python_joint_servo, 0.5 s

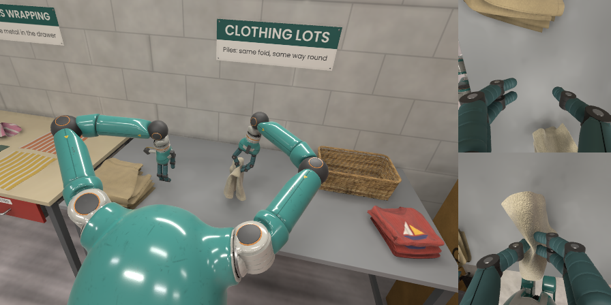R joints 124 60 -74 81 -69 89 -37, 577 -114 169, -1 24 -97, -3 -97 -24, 4, tips 0 -14 146, 12 6 146, -12 7 146. L joints 141 79 -92 124 -80 80 74, 469 174 157, 25 0 -97, 97 0 25, 54, tips 0 36 145, 12 -35 147, -12 -35 147. Torso joints 360. Base. Camera -377 -259 828, 84 18 -52, 23 -97 4
right.servo_j([2.162, 1.046, -1.285, 1.421, -1.198, 1.555, -0.647])
right.gripper.move(0.004)
right.move_thumb(0.000, -0.014, 0.146)
right.move_index(0.012, 0.006, 0.146)
right.move_middle(-0.012, 0.007, 0.146)
left.servo_j([2.462, 1.373, -1.609, 2.168, -1.395, 1.400, 1.298])
left.gripper.move(0.054)
left.move_thumb(0.000, 0.036, 0.145)
left.move_index(0.012, -0.035, 0.147)
left.move_middle(-0.012, -0.035, 0.147)
torso.move(0.360)
base.move(0.000, 0.000, 0.000)

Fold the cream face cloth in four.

right.servo_j([2.170, 1.049, -1.265, 1.406, -1.177, 1.560, -0.653])
right.gripper.move(0.000)
right.move_thumb(0.000, 0.013, 0.130)
right.move_index(0.012, -0.012, 0.136)
right.move_middle(-0.012, -0.012, 0.136)
